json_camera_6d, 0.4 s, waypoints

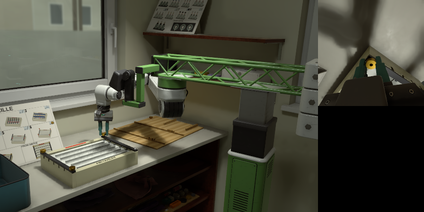R -298 145 1752, -4 97 25, 100 2 7, 24. Base. Camera 678, 3 -97 -25
{"arm": {"position": [-0.298, 0.145, 1.752], "rotation": [-0.059, -0.255, 0.965, 0.998, 0.021, 0.066], "gripper": 0.024}, "base": [0.000, 0.000, 0.000]}

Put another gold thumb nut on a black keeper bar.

{"arm": {"position": [-0.299, 0.145, 1.752], "rotation": [0.044, -0.248, 0.968, 0.999, 0.043, -0.034], "gripper": 0.000}, "base": [0.000, 0.000, 0.000]}
